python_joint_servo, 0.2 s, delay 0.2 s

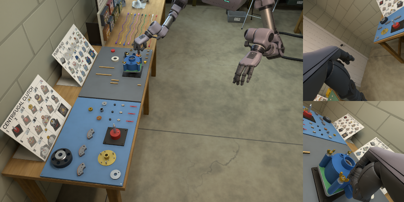R joints -33 26 105 -25 -29 61, 353 -431 134, 27 -10 -96, 90 -32 29, 0, tips 21 43 81, 20 45 124, 5 43 74, -11 40 66, -27 38 60. L joints 11 34 126 25 -82 1, 523 386 407, 26 20 -94, -95 24 -21, 96, tips 15 12 123, 26 -105 124, 5 -106 125, -16 -106 122, -40 -102 103. Torso joints 738. Base. Camera 1569 616 1213, -57 -43 -70, -61 80 0
right.servo_j([-0.574, 0.460, 1.840, -0.442, -0.513, 1.068])
right.gripper.move(0.000)
right.move_thumb(0.021, 0.043, 0.081)
right.move_index(0.020, 0.045, 0.124)
right.move_middle(0.005, 0.043, 0.074)
right.move_ring(-0.011, 0.040, 0.066)
right.move_little(-0.027, 0.038, 0.060)
left.servo_j([0.200, 0.599, 2.201, 0.439, -1.431, 0.025])
left.gripper.move(0.096)
left.move_thumb(0.015, 0.012, 0.123)
left.move_index(0.026, -0.105, 0.124)
left.move_middle(0.005, -0.106, 0.125)
left.move_ring(-0.016, -0.106, 0.122)
left.move_little(-0.040, -0.102, 0.103)
torso.move(0.738)
base.move(0.000, 0.000, 0.000)

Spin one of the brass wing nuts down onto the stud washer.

right.servo_j([-0.599, 0.379, 1.859, -0.508, -0.504, 1.053])
right.move_thumb(0.021, 0.043, 0.080)
right.move_index(0.020, 0.047, 0.125)
right.move_middle(0.005, 0.043, 0.075)
left.servo_j([0.202, 0.605, 2.198, 0.443, -1.429, 0.026])
